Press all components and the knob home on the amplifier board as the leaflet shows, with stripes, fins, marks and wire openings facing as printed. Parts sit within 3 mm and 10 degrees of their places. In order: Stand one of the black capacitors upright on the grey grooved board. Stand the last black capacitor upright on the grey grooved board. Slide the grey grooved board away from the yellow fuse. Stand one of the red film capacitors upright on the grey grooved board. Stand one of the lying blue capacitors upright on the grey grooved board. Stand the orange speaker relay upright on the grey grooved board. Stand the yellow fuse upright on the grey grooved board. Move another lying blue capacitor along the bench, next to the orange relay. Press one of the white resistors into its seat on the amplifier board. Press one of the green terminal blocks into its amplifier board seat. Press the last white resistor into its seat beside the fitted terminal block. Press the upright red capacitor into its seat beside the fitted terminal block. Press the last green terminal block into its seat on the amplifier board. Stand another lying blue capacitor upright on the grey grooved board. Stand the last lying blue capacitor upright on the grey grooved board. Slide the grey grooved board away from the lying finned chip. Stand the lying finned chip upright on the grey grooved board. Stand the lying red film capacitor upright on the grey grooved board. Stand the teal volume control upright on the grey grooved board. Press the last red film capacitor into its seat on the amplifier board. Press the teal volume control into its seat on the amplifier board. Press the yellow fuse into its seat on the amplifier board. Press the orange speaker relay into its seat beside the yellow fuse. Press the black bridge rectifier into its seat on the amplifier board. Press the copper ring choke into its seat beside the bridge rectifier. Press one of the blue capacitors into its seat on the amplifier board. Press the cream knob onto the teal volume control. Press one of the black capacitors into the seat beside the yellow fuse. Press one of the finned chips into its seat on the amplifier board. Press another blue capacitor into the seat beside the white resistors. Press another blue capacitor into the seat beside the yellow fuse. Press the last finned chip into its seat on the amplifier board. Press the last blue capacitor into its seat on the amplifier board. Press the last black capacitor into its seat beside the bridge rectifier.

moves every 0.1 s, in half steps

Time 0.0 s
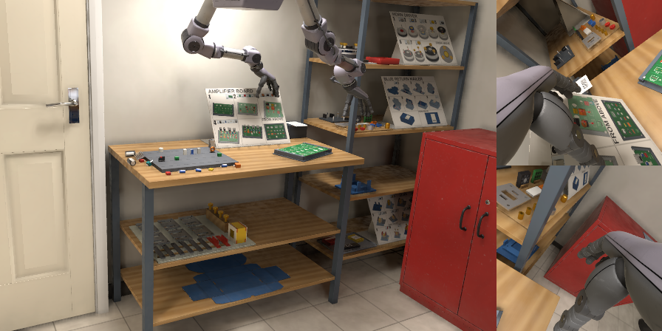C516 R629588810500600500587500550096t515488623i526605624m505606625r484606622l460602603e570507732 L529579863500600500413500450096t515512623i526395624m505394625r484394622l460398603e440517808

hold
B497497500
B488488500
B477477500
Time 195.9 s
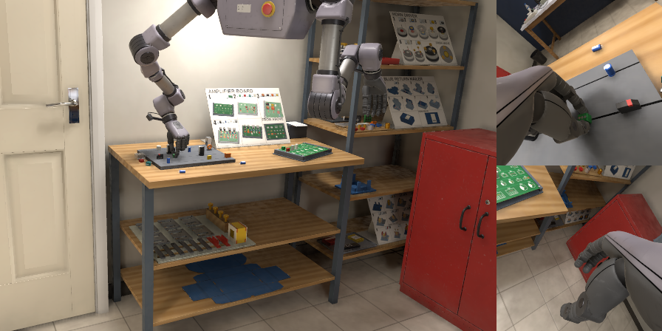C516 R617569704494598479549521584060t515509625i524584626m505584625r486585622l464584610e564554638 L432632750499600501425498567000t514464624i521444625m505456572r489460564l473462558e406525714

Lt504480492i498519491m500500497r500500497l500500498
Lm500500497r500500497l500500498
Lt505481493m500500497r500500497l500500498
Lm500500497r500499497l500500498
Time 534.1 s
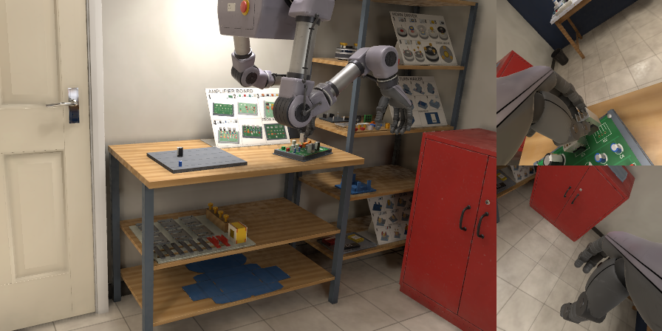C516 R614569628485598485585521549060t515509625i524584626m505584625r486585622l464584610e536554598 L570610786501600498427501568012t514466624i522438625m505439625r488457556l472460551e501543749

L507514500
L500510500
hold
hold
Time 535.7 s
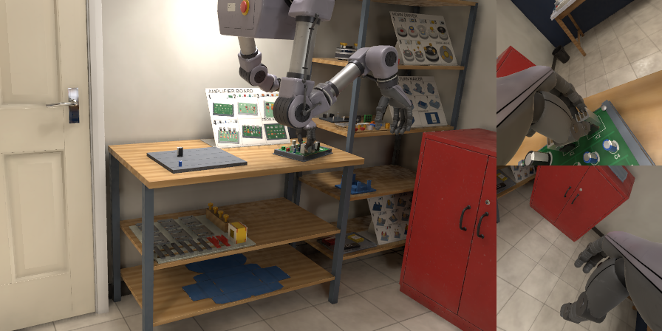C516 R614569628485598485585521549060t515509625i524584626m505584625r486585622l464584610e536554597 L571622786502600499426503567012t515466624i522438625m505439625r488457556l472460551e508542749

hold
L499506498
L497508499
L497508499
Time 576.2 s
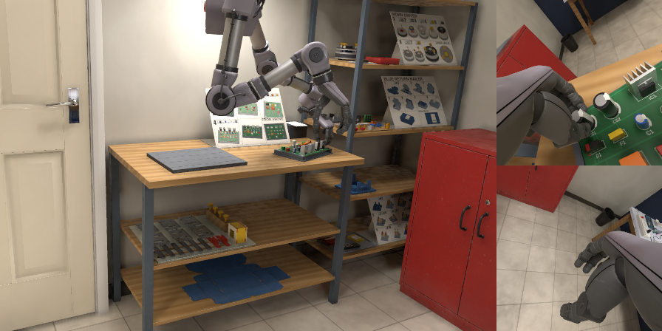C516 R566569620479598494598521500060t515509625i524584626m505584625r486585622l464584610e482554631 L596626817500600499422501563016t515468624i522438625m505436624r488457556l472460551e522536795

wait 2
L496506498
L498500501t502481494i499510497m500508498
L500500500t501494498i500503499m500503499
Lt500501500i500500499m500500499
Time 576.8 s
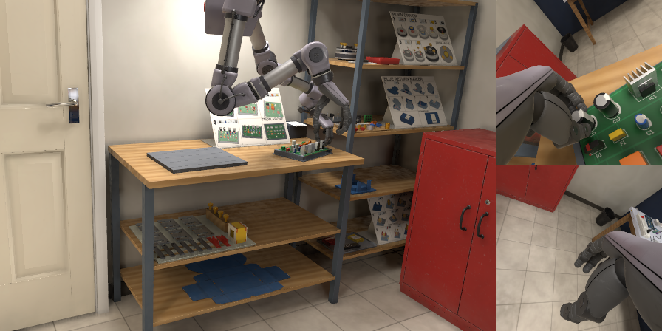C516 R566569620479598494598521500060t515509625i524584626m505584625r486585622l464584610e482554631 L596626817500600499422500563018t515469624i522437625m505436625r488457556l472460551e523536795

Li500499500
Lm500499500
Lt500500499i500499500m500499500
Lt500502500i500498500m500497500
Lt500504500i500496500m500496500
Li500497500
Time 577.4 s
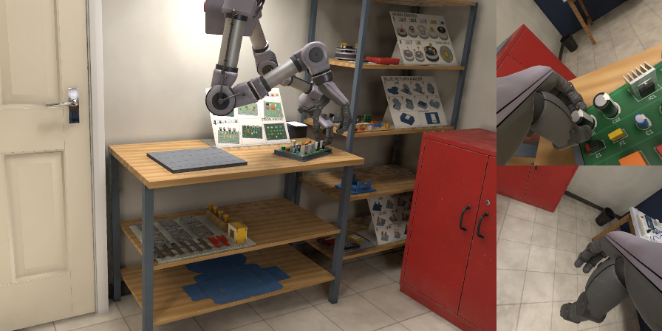C516 R566569620479598494598521500060t515509625i524584626m505584625r486585622l464584610e483554631 L596626817500600499422500563024t515472624i522434625m505432624r488457556l472460551e523536795

Li500498500m500499500r500501504l500502503
Li500499500m500501500r500502506l500501504
Lr500502507l500501505
Lm500501501r500501505l500501505
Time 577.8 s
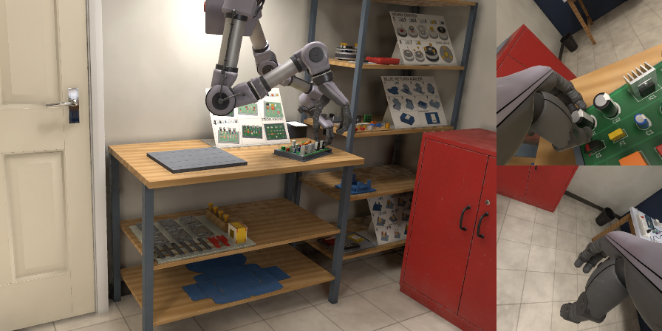C516 R566569620479598494598521500060t515509625i524584626m505584625r486585622l464584610e483554631 L596626817500600499422500563028t514474624i522432625m505431625r489460562l473461555e523536795

Lr500500504l500501504
Ll500501503
L500498500t501503501i500498500m500498500
L500492500t501506501i501494500m500494500
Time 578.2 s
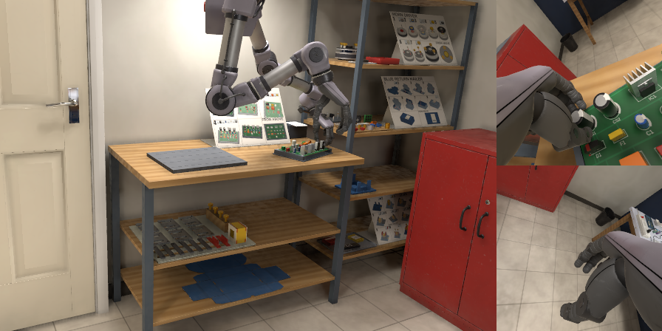C516 R566569620479598494598521500060t515509625i524584626m505584625r486585622l464584610e482554631 L596626817500600499422500563028t515474624i522432625m505432626r489460565l473462559e523536795

L498484501t500509500i501491500m500491500
L498472501t500510500i501490500m500490500
L500462500t500511500i501489500m500489500
L500460500t500511500i501489500m500489500
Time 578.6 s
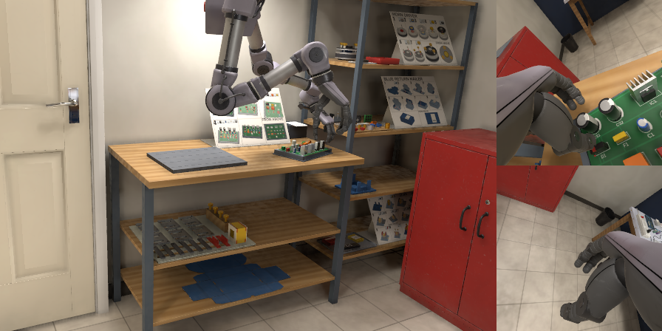C516 R566569619479598494598521500060t515509625i524584626m505584625r486585622l464584610e482554631 L596621817500600499422500563049t515485625i523421625m505421626r489460566l473462559e517536798

L498458501500504500500t500509500i501491500m500491500
L492440507507516503500
L483418515514532508500
L471410526520548514500
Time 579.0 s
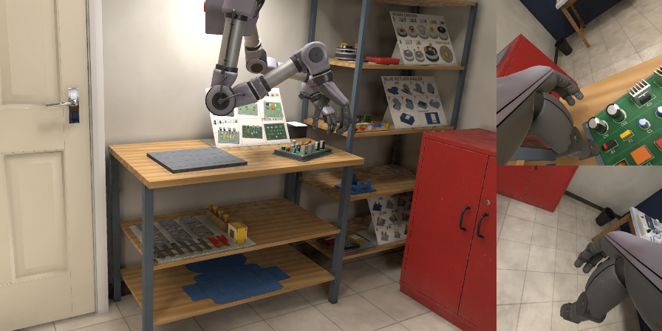C516 R566569619479598494598521500060t515509625i524584626m505584625r486585622l464584610e482554631 L594608819498600505430495571070t515495625i524411625m505411626r489460566l473462559e511533803

L464416533522556517500
L465430535522554517500
L470442532518544515500
L482466520509526511500
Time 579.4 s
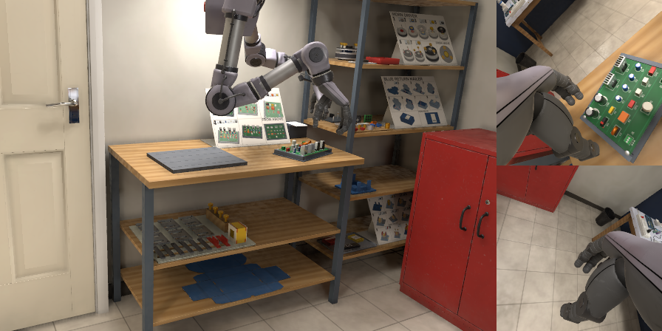C516 R566569620479598494598521500060t515509625i524584626m505584625r486585622l464584610e482554631 L587594825492598521458478588070t515496625i524411625m505410626r489460566l473462559e510527810

L493488509503510505500
hold
L499500498
hold
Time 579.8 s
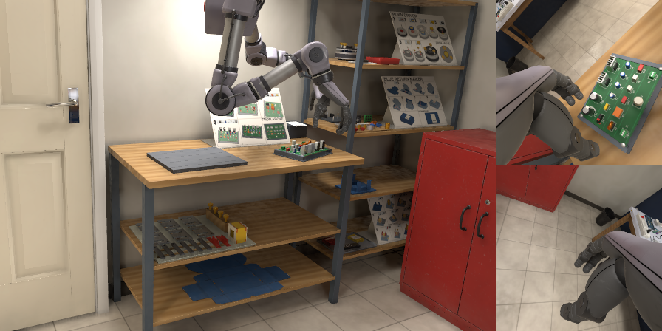C516 R566569619479598494598521500060t515509625i524584626m505584625r486585622l464584610e482554631 L586591827491597524466474590070t515496625i524411625m505410626r489460566l473462559e511526810

L500500500
hold
hold
hold
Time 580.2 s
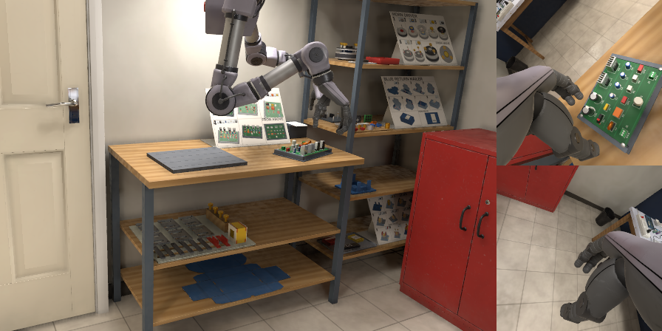C516 R566569620479598494598521500060t515509625i524584626m505584625r486585622l464584610e482554631 L586591827490597524466474590070t515496625i524411625m505410626r489460566l473462559e511526810

hold
hold
hold
hold
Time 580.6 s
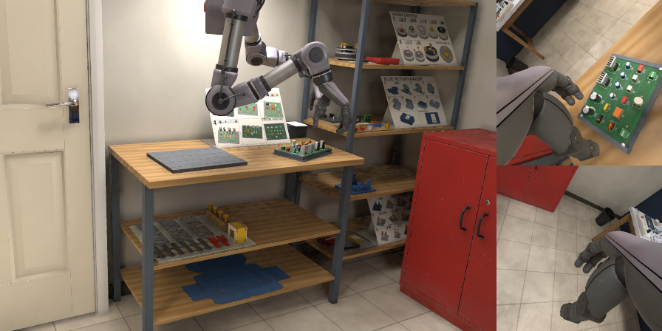C516 R566569620479598494598521500060t515509625i524584626m505584625r486585622l464584610e482554631 L586591827490597524466474590070t515496625i524411625m505410626r489460566l473462559e511526810

done
